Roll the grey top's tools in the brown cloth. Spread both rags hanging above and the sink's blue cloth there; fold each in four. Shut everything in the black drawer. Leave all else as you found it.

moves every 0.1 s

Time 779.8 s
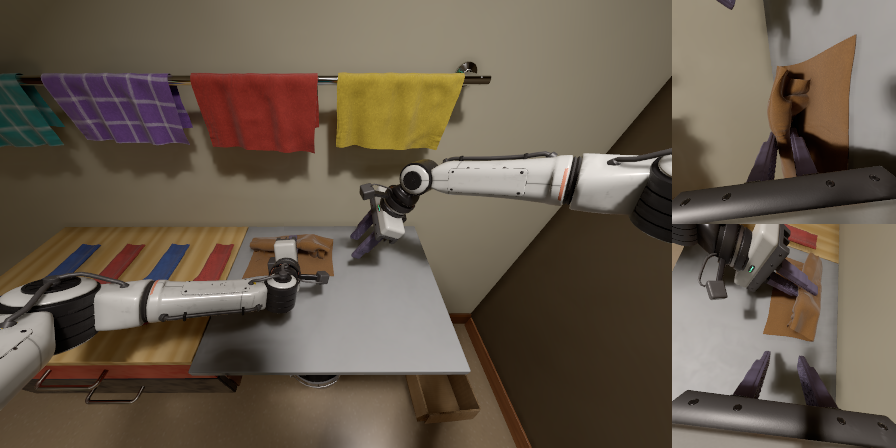C542 R514614355459590515499483599050e592529295 L469624370492542590504591458023e408570286 E500542

L500499501494499499500
L500499502493499499500
L500500501491500499500
L500500501489500499500
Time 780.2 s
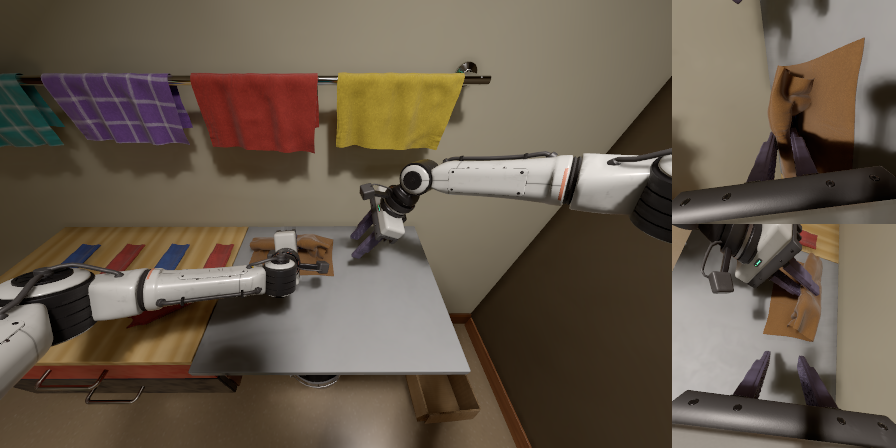C542 R514614355459590515499483599050e592529295 L469624370492554584506584446023e407567287 E500542

L500499501489500499500
L500499502489500499500
L500499501489500499500
L500499501489500499500
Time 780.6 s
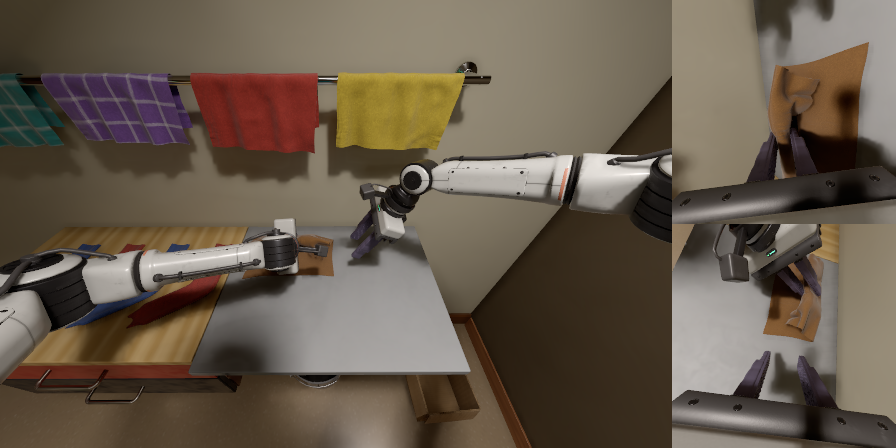C542 R514614355459590515499483599050e592529295 L469624371492566574506575434023e408562289 E500542

L500499502489500499500
L500499502489500499500
L500499502489500499500e505488507
L500499502489500499500
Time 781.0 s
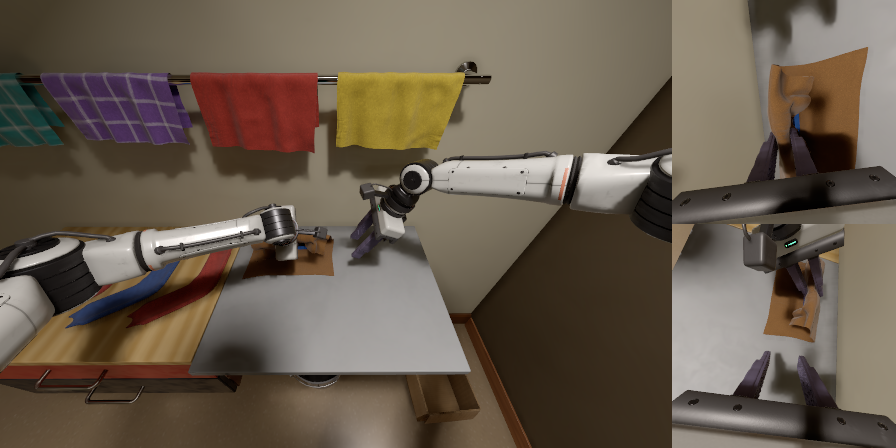C542 R514613355459590515499483599050e592529295 L469623372494580560508561421023e409558292 E500542

L500499502489500499500
L500499501490500499500
L500498501492500499500
L500499501494500499500
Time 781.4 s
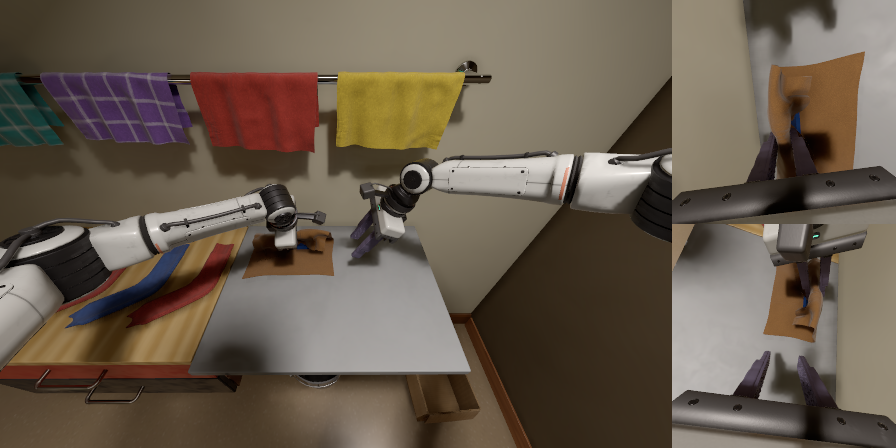C542 R514613355459590515499483599050e592529295 L469623373495587548508548413023e413555294 E500542

hold
L500499500499500500500
hold
hold
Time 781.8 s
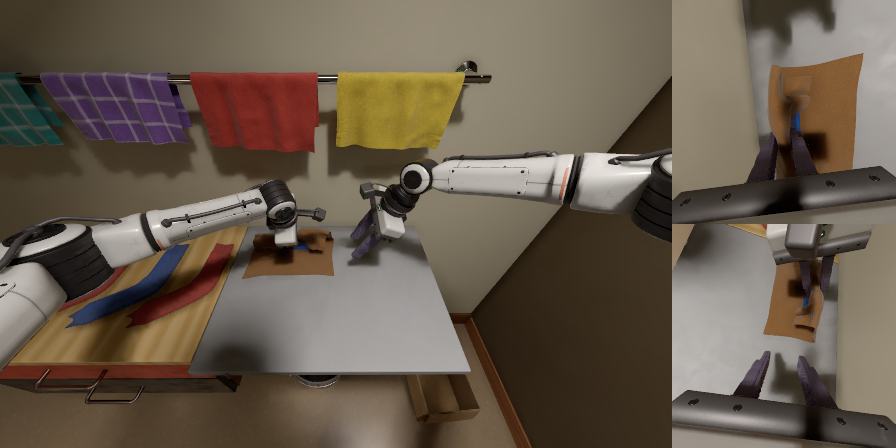C542 R514613355459590515499483599050e592529295 L469623373496588546509547412023e414554295 E500542

hold
hold
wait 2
L500500498
L500500496501500500500
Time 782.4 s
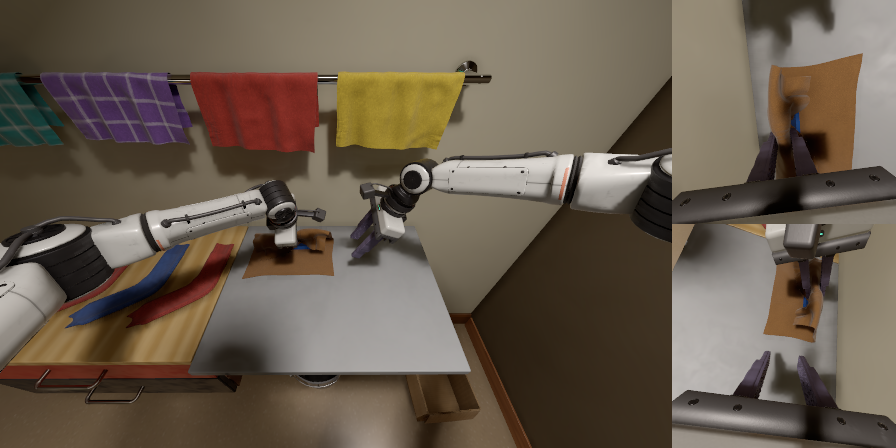C542 R514613355459590515499483599050e592529295 L469623372496588547509547412023e413554295 E500542

L500500495
L500499494501500501500
L500499494501500501500
L500500495501501500500
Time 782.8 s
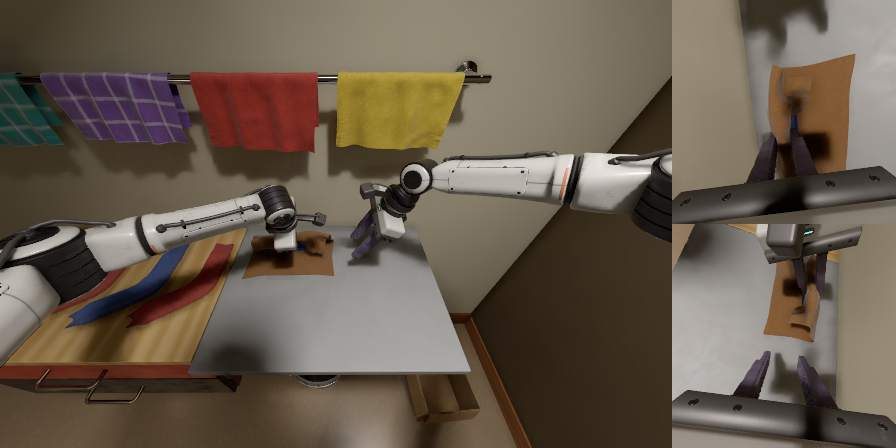C542 R514613355459590515499483599050e592529295 L469623370495587548508549413023e412555294 E500542

L500500495501501500500
L500500494501500500500
L500500494501500500500
L500499495502500500500
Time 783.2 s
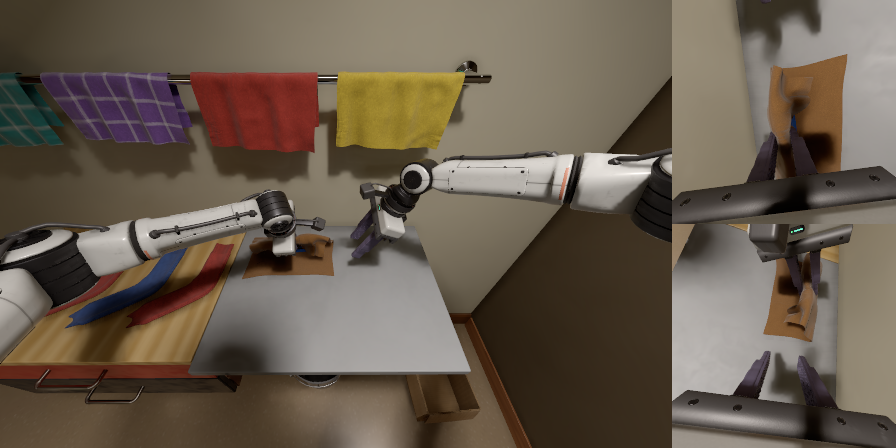C542 R514613355459590515499483599050e592529295 L469623367495586550508550414023e410555293 E500542

L500499495
L500500494501500500500
L500500494501501501500
L500500495
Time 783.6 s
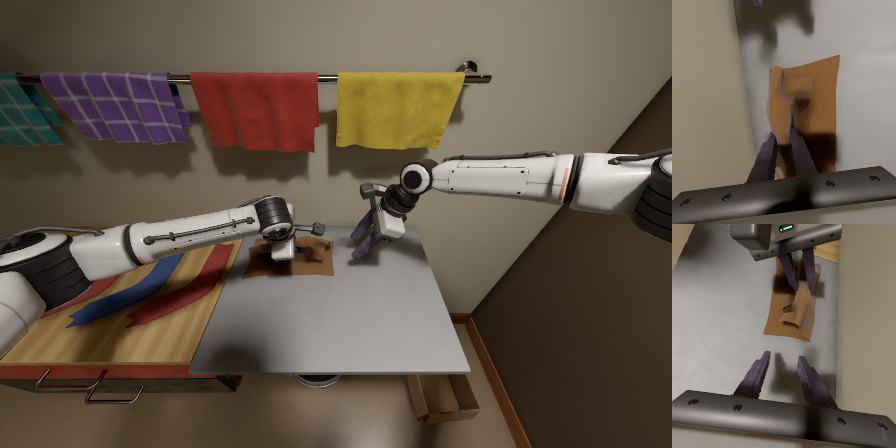C542 R514613355459590515499483599050e592529295 L469623365495585552507552415023e408556292 E500542

L500500495501500500500
L500501495502500500500
L500502496503501500500
L500503496503501500500
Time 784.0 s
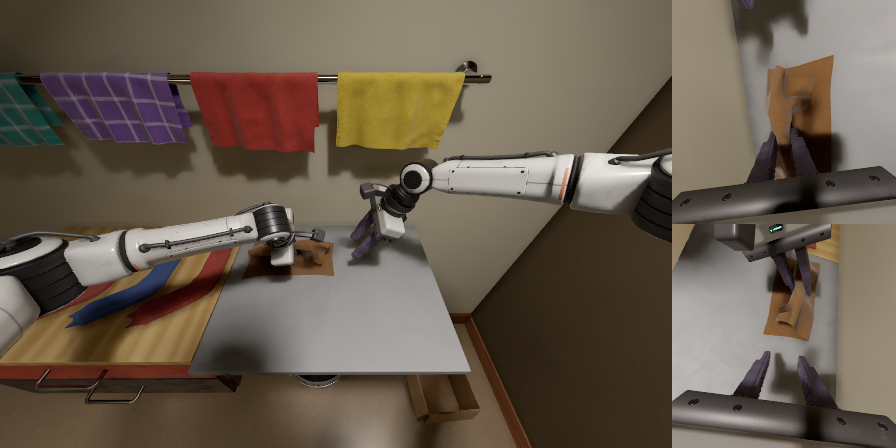C542 R514613355459590515499483599050e592529295 L469623363496584555506555417023e406556291 E500542

L500503496502501500500
L500503497502501500500
L500504497502501500500
L500505498502500500500
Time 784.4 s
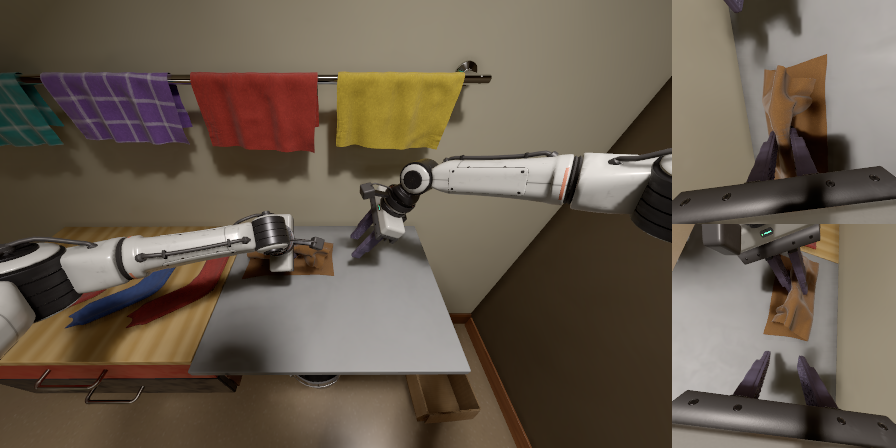C542 R514613355459590515499483599050e592529295 L469625362496582558505558418023e405558290 E500542

L500505499
L500505499
L500504500501500500500
hold
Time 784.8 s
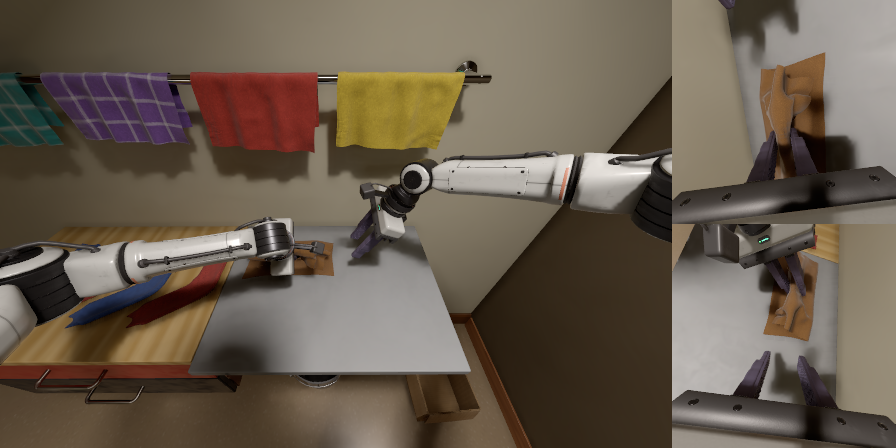C542 R514613355459590515499483599050e592529295 L469627362496581559505559419023e405559289 E500542

hold
hold
hold
hold
R501500501501500500500 L500500502
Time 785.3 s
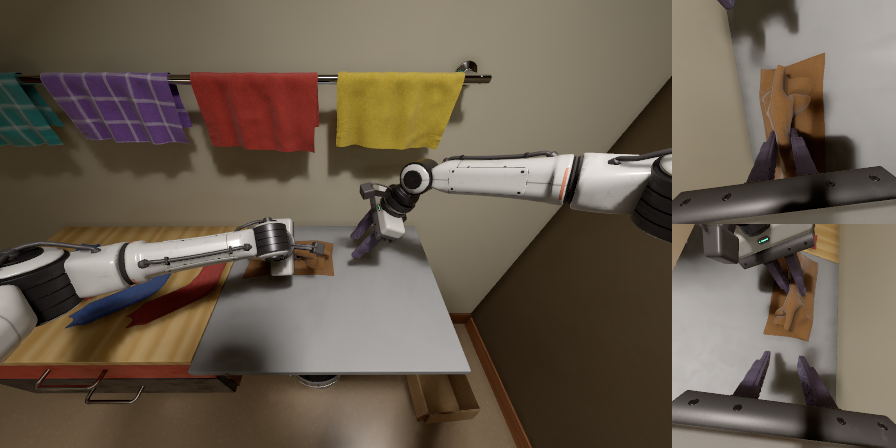C542 R514613355459590515499483599050e592529295 L469627362496581559505559419023e405559289 E500542

R501500503501500500504 L500500504
R501500504501500500500 L500499506
R501500505502500501507 L500499508499501499500
R502500507502500501500 L500500509e504495504
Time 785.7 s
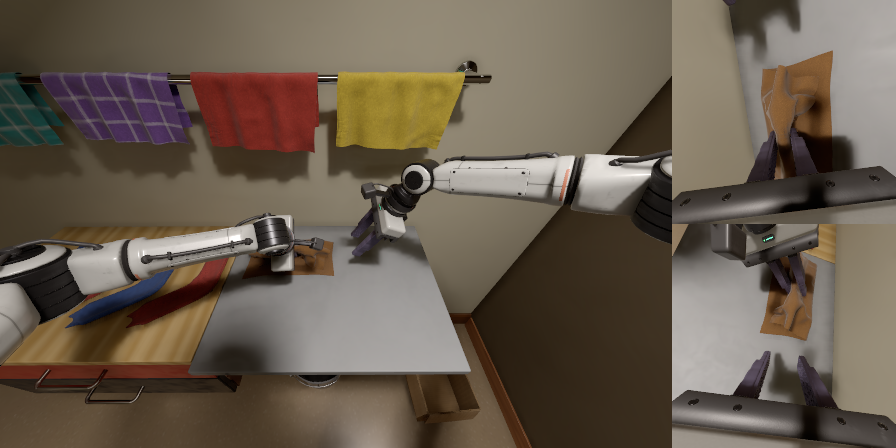C542 R515613357458589518499480598057e593529295 L469627365497581558505558419023e406559290 E500542

R502500507502500501510 L500500510
R501500507502500501500 L501500510499500500500
R502500507502500500503 L500499510
R502500507502500500500 L500499510
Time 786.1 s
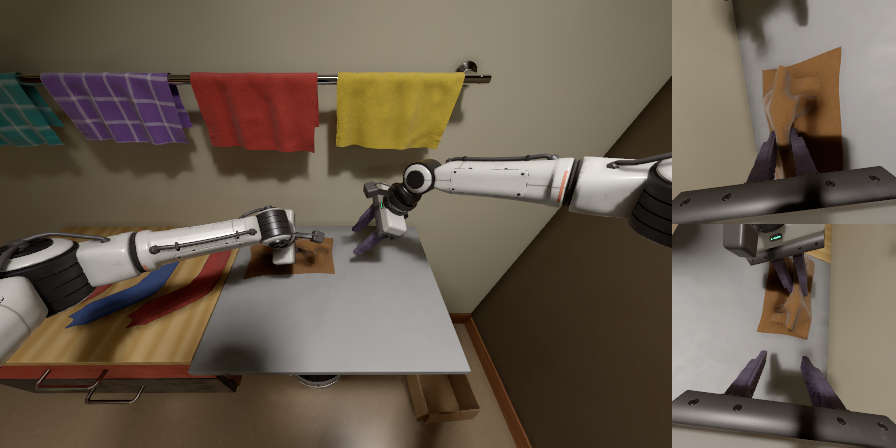C542 R515613360458588520499478597063e593530295 L469627369497582557505557418023e408557291 E500542

R501500506503500501503 L500500510500501500500
R502500507 L500500510
R502500507502500501503 L500499510
R501500506502500501500 L500499510499500499500
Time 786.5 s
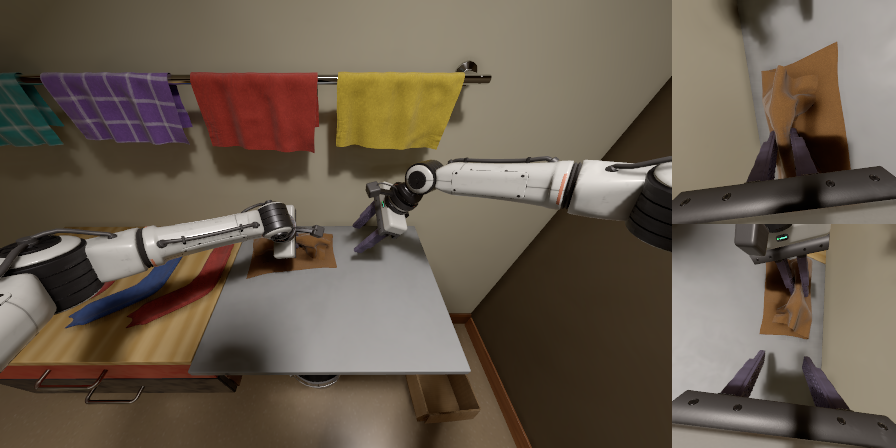C542 R516613363456587523499474597069e593532295 L469627373497582557504557418023e410557292 E500542

R502500505502500500500 L500500509
R502500505502500500500 L500500507
R501500504 L500500504
L500500502
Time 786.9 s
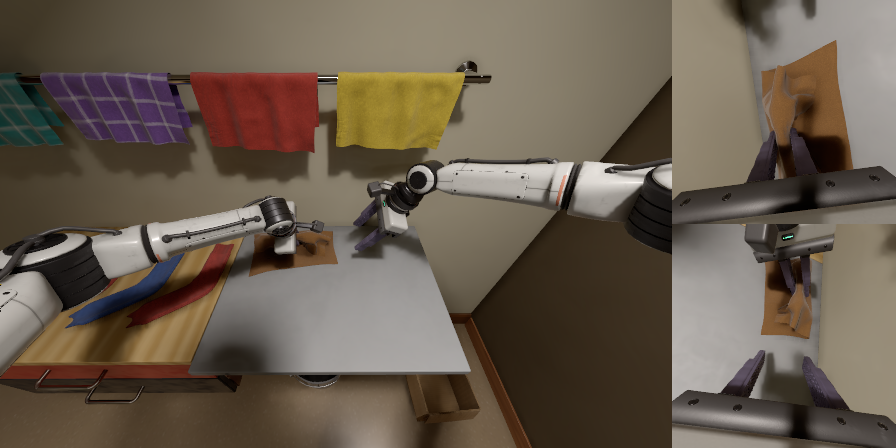C542 R517613365456586525499472596069e593532295 L469627376498583556504556417023e412557293 E500542

L500500501
hold
hold
L500499497499501501510
L500497495499501501523
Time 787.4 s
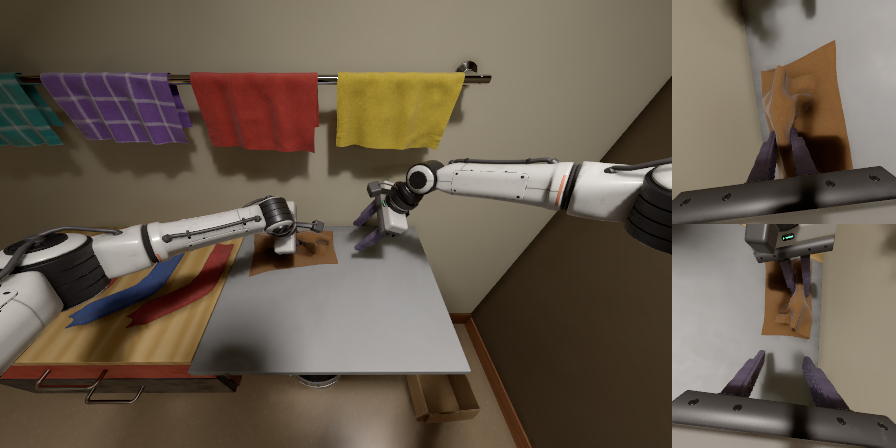C542 R517613365456587525499472596069e593532295 L469627376498583556504556417023e412557293 E500542

L500496494499500500500
L500496493499500500535
L499496493
L500496493499500500513
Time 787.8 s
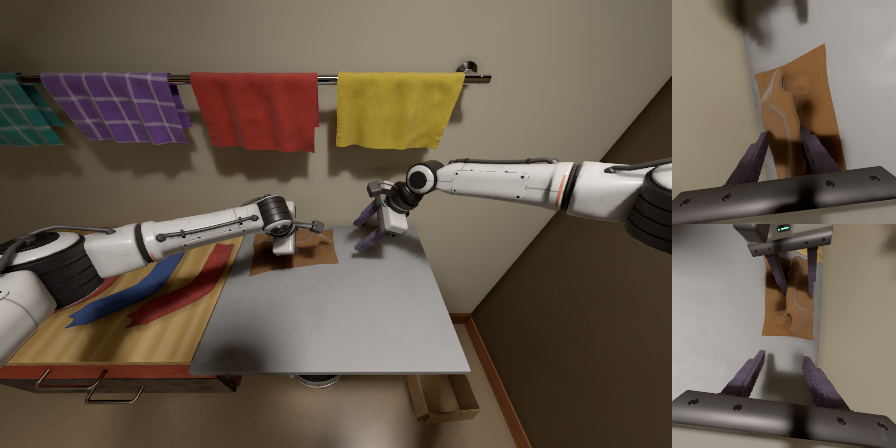C542 R517613365456586525499472596069e593532295 L469625373498584555503555416058e410556293 E500542

L500494492498501500500
L500491491498501500509
L500490491499501500500
L500489491499501500500
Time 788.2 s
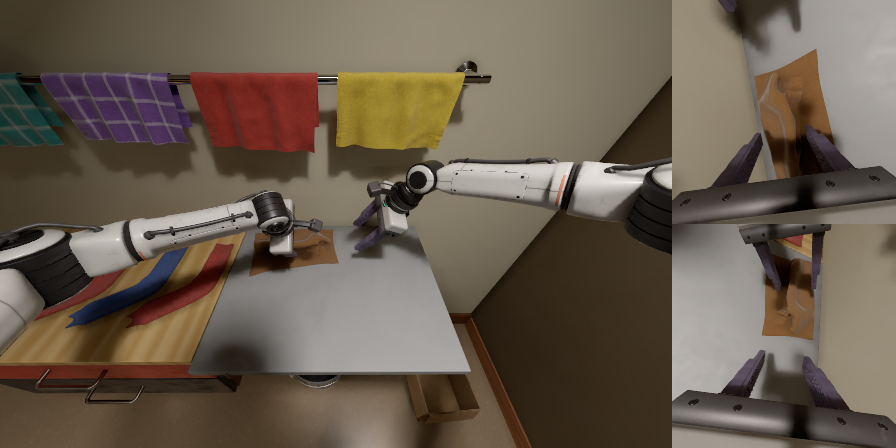C542 R517613365456586525499472596069e593532295 L469621369498585553502553415080e408554292 E500542

L500488492498501500500
L500487493498501500500
L500486494498501500500
L500487494498501500500
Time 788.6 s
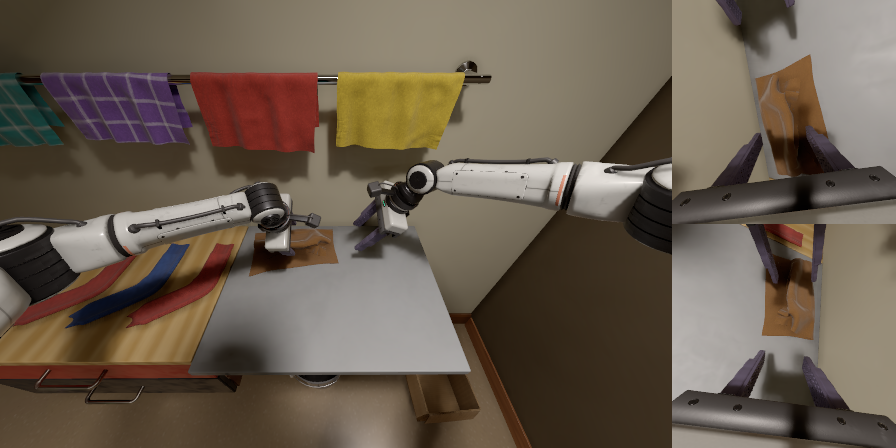C542 R517613365456586525499472596069e593532295 L469616366499586551501551414080e406552292 E500542

L500492497
L501497499499500500500
hold
hold
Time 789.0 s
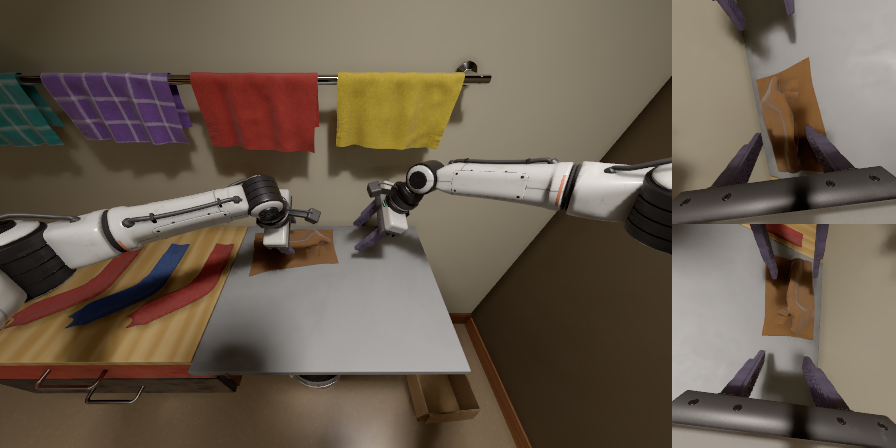C542 R517613365456587525499472596069e593532295 L469613365499587550500550413080e405550292 E500542

L500504498498500500494
L501507496496499500500
L502510495494498500500
L502513494492498500494e508499504
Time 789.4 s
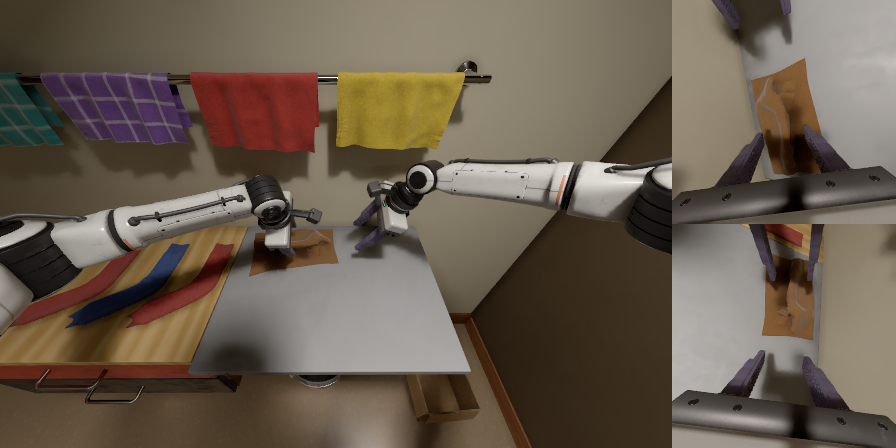C542 R517613365456587525499472596069e593532295 L469616363499589545502545411074e407551293 E500542

L502515493491498499500
L502515493490498499494
L501517495491499499500
L501517499492499500494
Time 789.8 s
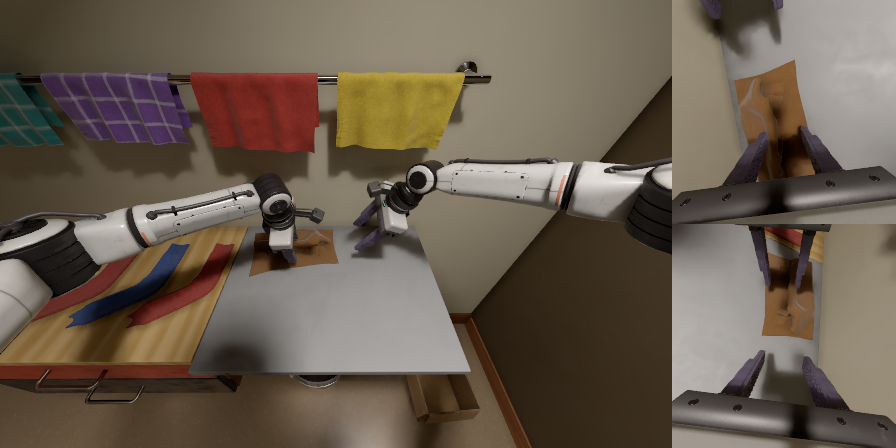C542 R517613365456587525499472596069e593532295 L470623361499595531504531405062e411552294 E500542

L501516500493499500500
L501514499494499499494
L500511499496499500500
L500508500497500500494
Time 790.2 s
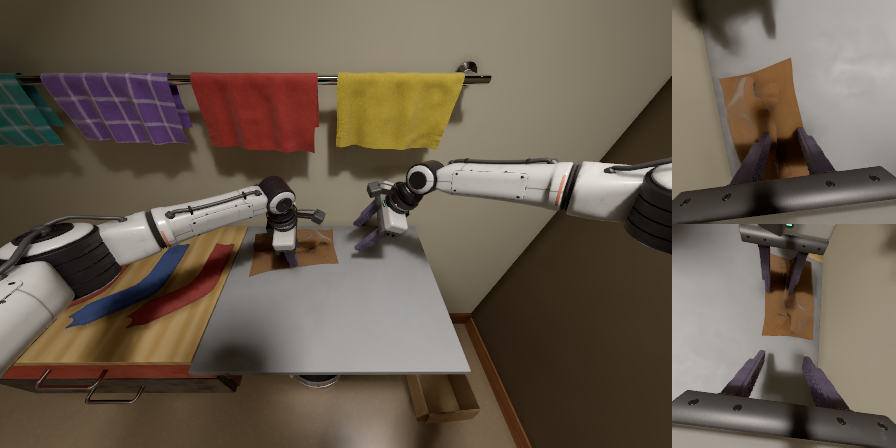C542 R517613365456587525499472596069e593532295 L470629361499597522506522403050e416555295 E500542

hold
L499502500500500500494
hold
L500501500500500500494
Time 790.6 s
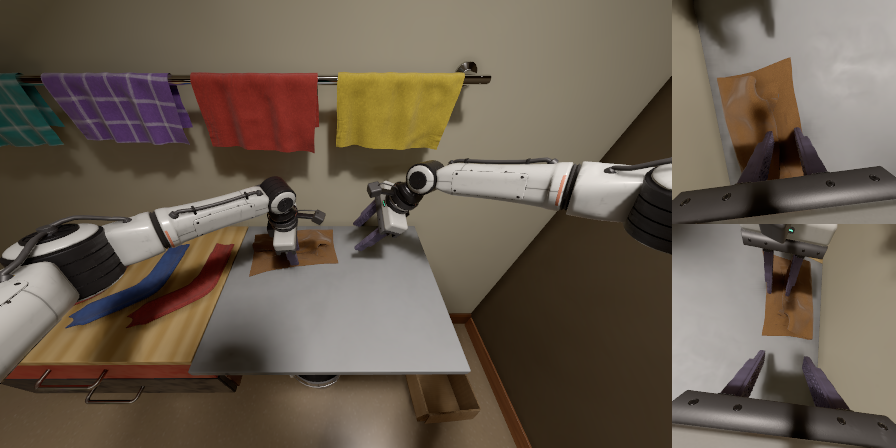C542 R517613365456586525499472596069e593532295 L470630361499598521506521402038e416555296 E500542

hold
L500500500500500500494
hold
L500500501500500500494
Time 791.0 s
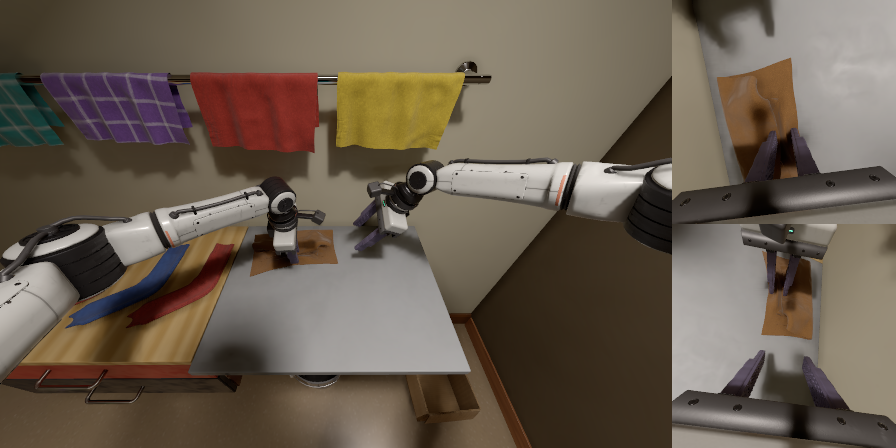C542 R517613365456587525499472596069e593532295 L470630361499598521506521402026e416555296 E500542

hold
L500501500500500500494
L500503500
L500504501
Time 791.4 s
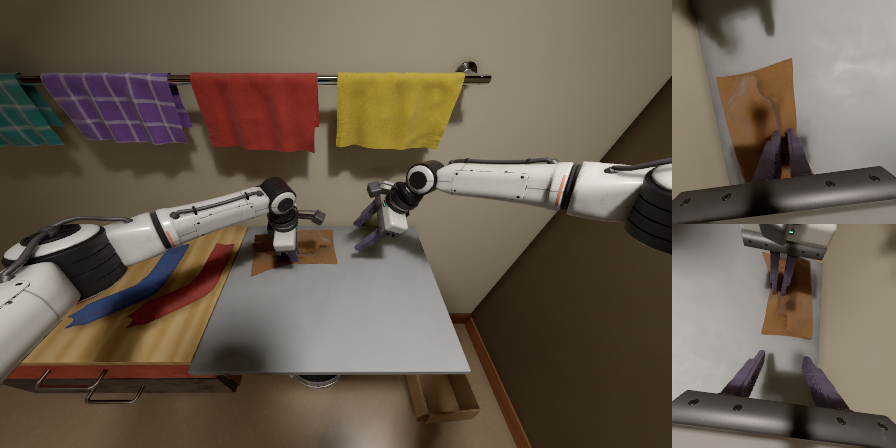C542 R517613365456586525499472596069e593532295 L470631361499598521506521402014e417555296 E500542

L500504501
hold
L500504500500500500504
L500502499
L500500499500500500508
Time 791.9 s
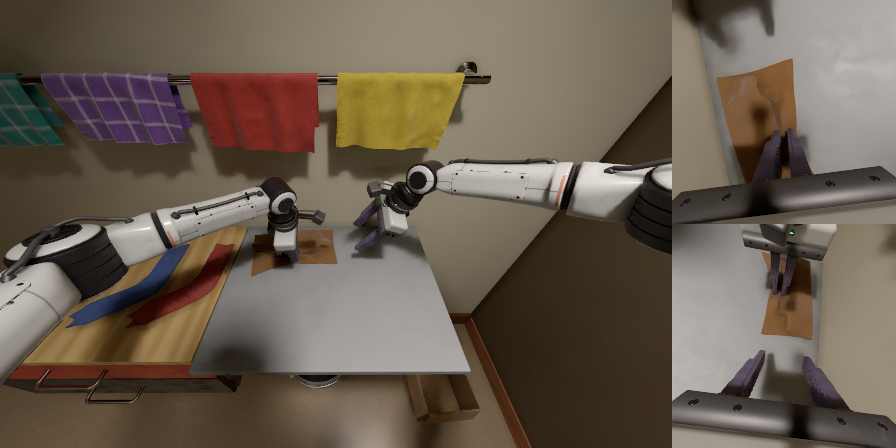C542 R517613365456586525499472596069e593532295 L470631361499598521506521402019e417555296 E500542

L500501499
L500503499500500500505
hold
L499504499500500500505
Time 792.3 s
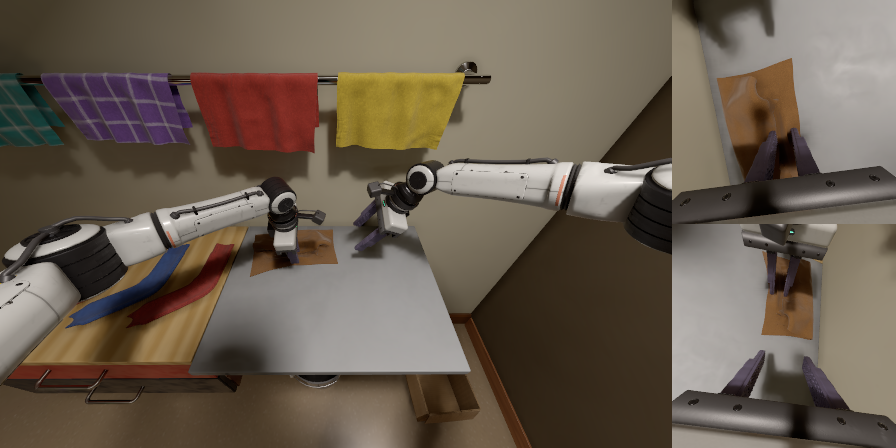C542 R517613365456586525499472596069e593532295 L470631361499598521506521402027e417555296 E500542

hold
L499504498500500500505
hold
L499505498499500501505
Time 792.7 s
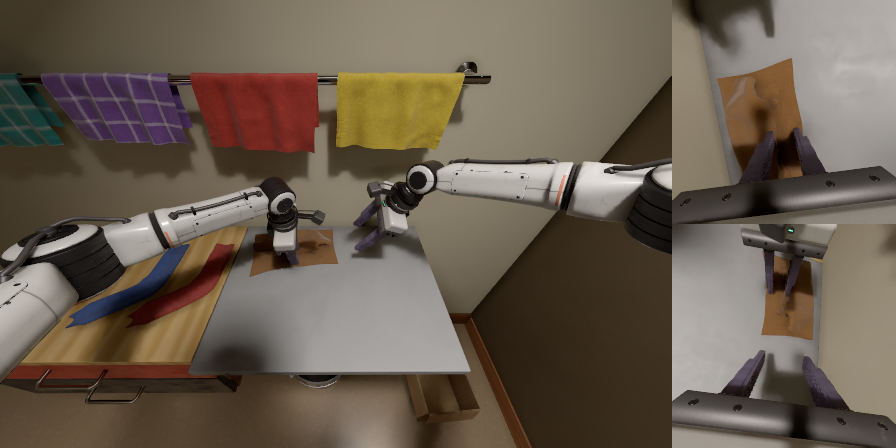C542 R517613365456586525499472596069e593532295 L470630361499598522506522403040e416555296 E500542

hold
L500504498500500500505
hold
L499505498
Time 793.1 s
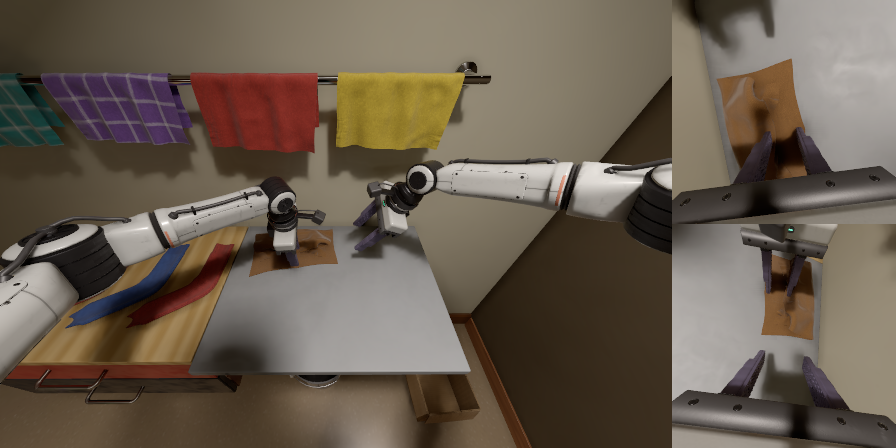C542 R517613365456586525499472596069e593532295 L470630361499598521506522403045e416555296 E500542

hold
hold
hold
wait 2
L499498498498500501500
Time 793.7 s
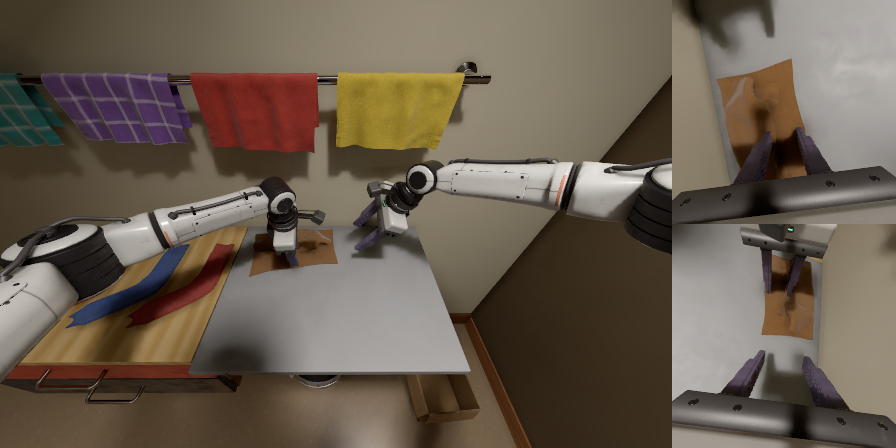C542 R517613365456586525499472596069e593532295 L470630360499598521506521402045e416555296 E500542

L499492497496500501490
L501488499497500500490
L501490499497499500480
L500495498497499500500
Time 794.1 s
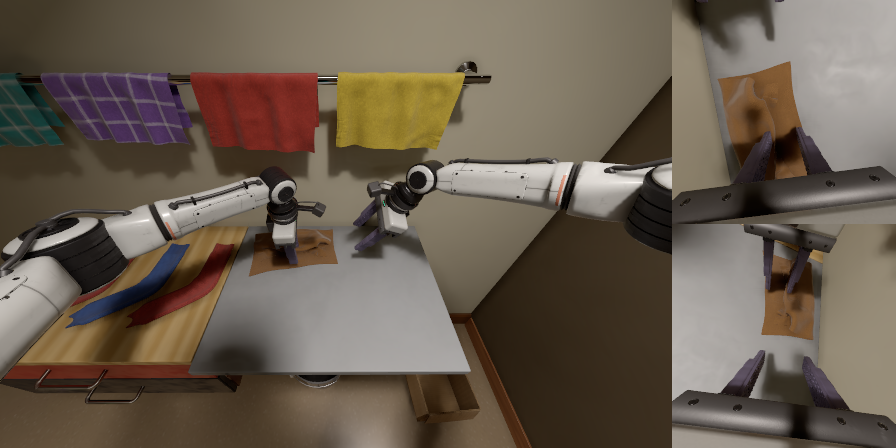C542 R517613365456587525499472596069e593532295 L470626359498599516507516401037e418553296 E500542

L500499498497499500468
L500500498497499499500
L500500498
L499500499499500500500
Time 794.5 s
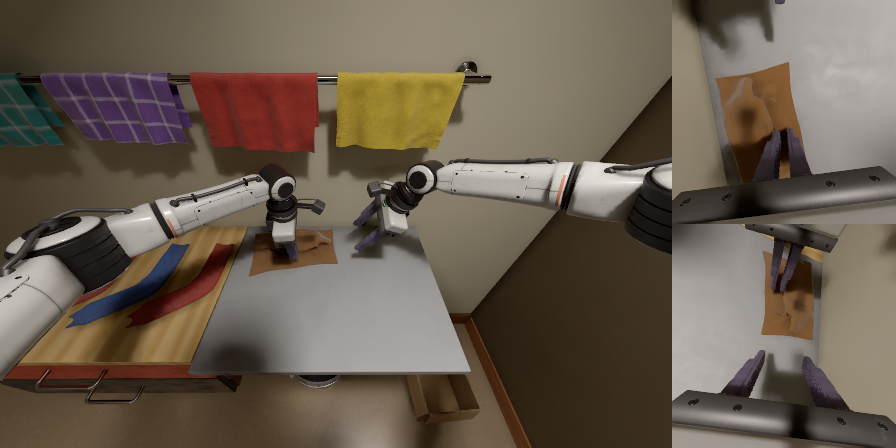C542 R517613365456586525499472596069e593532295 L470626359499599512508512401013e419553297 E500542

L500500499
hold
L500500500
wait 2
L500502500
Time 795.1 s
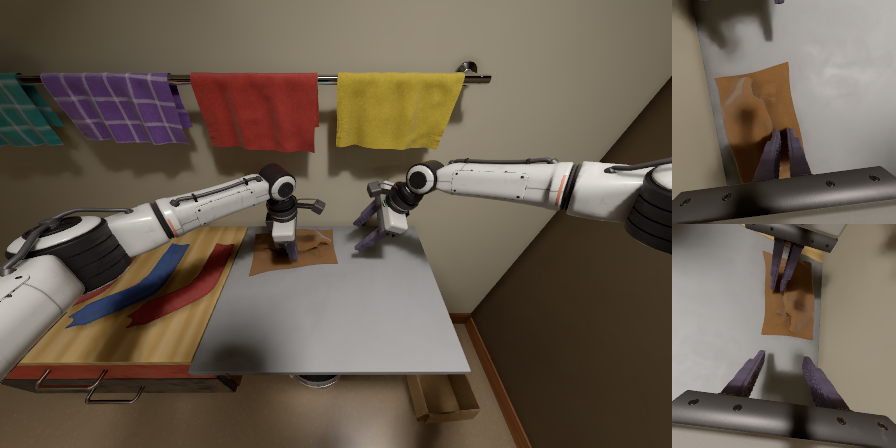C542 R517613365456586525499472596069e593532295 L470626358499599512507512401013e419553297 E500542

L500504500
L500506501
L500507501
L500508501
